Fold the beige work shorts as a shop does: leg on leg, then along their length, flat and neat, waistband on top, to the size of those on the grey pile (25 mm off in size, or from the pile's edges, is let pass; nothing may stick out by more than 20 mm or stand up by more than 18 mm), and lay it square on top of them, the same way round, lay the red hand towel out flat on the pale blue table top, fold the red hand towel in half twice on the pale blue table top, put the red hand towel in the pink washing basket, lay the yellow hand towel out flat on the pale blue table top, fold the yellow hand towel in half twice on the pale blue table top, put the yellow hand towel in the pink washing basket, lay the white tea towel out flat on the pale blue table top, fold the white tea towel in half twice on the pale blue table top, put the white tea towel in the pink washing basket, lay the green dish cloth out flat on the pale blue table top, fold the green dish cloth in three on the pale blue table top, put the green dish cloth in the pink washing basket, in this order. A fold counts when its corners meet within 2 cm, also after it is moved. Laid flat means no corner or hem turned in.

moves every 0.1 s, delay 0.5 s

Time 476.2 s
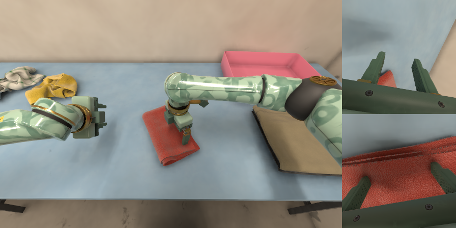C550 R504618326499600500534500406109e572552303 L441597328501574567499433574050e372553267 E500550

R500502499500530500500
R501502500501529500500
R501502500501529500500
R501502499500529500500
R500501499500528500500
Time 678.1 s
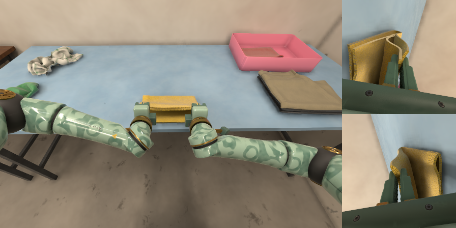C550 R522608347499535594500594465006e592588278 L475610347499535594500406535005e410559297 E500550

L500500500
hold
hold
hold
hold
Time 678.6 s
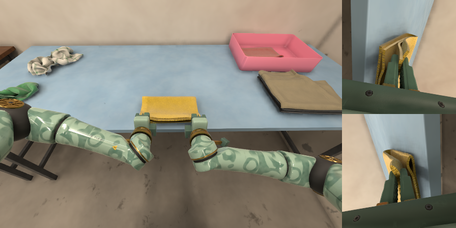C550 R522614341499537593500593463006e593590275 L475615342499538593500407538005e410562296 E500550

hold
R500500500
hold
R500500500
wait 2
R500500499500500499505 L500500500501500500510
R500500500500500499517 L500500501501500500518
R500497501 L500497502
R499493502500500500507 L501493502499501500507
R500493501 L500493501
R500495499 L500496498500500500500
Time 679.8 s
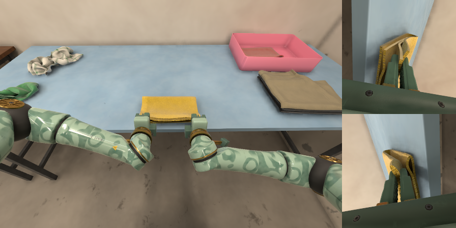C550 R522614342500537593500593463011e592590275 L475615342499537593500407537005e410563296 E500550

R500497494 L500498494
R500498490e501500498 L500499489e500503499
R500499487 L500499485e500504498
R500499487499500500497 L500500484500500500497
R500500487 L500500486499500500500
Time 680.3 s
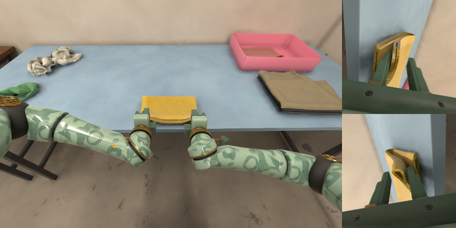C550 R522612342500537593501593463030e592590276 L475613342500537593500407537030e410561296 E500550

R501500488498500500500 L500500487498500500500
R500500488 L501500487498500500500
R500499489498500500500 L500500488498500500500
R500499493 L500500492
R500500497500501500497 L500500497500500500497
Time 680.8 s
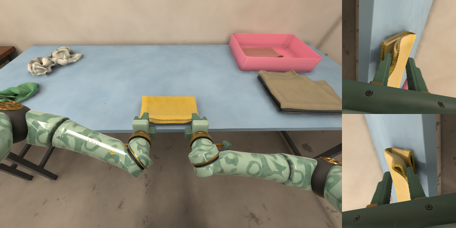C550 R521611337499538592501592462027e593591274 L475613336500538593500407538027e409563295 E500550

L501499500500500500497
R500500500500500500500 L500499500
hold
hold
hold
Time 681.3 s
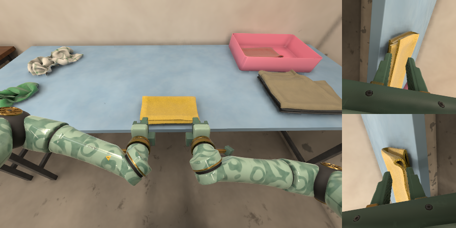C550 R522612332500541591501591459025e593593272 L475613331500540591500409540024e408566293 E500550

hold
hold
L501500500
hold
L500500499
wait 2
R498501500499500500503 L500501500499500500503
R497502501498500500505 L500502501498500500505
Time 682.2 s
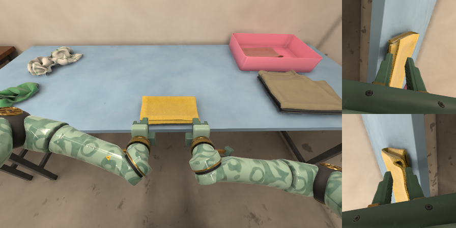C550 R522612332500541591501591459024e593593272 L476613331500541591500409541024e408566293 E500550

R495504502496500500500 L500504501497500500500
R495505503495500501500 L500505502496499500500e502494503
R497506504495500501500 L500506503495499500500
R499505504496500500500 L500505503495500500500
R500504505497500500500 L499504504496500500500
R500502506498500500500 L499502506498500500500
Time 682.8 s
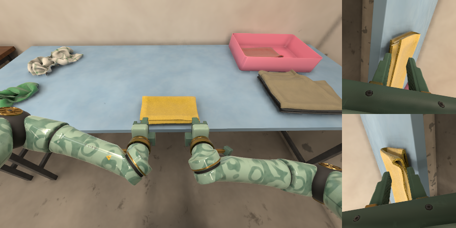C550 R521613332500543590501590457029e592593272 L475614331500542591500409542029e408566294 E500550

R500501507 L500501507
R500500508 L500500508
R500500507 L500500508
R500500505 L500500507
R500499503
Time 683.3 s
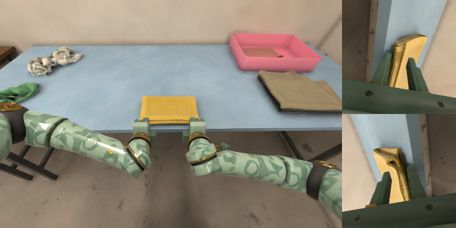C550 R520615335499549587500587451029e591593274 L475617333499549587500413549029e409563295 E500550

L500500502500500500500
hold
hold
R500499499503500500500 L500499500503500500500
R499497499506500500500 L500497499507500500500
